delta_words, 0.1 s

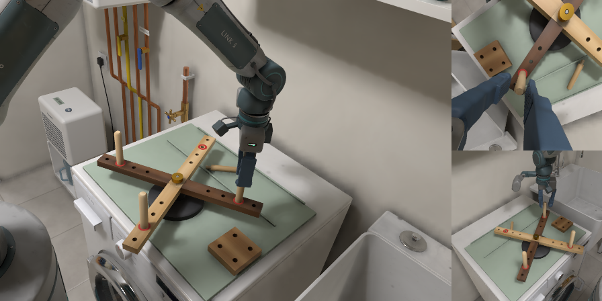R 100 555 658, 0 100 0, 2 0 100, 30. Camera 716, 6 60 80, 99 -10 0

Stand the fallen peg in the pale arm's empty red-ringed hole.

R up 19 tipaway 0
